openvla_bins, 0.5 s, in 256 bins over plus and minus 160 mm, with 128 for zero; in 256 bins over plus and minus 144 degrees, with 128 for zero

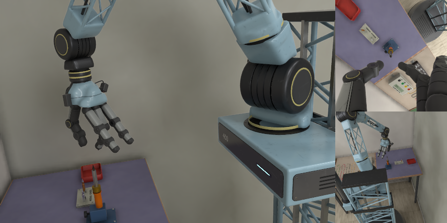R -222 84 922, 8 96 28, 85 8 -52, 38, tips 0 -32 175, 30 119 162, 0 29 178, -30 119 162. Camera 591, -7 -96 -29

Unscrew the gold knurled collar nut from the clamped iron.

129 138 131 128 128 128 64 128 128 128 128 128 128 128 128 128 128 128 128
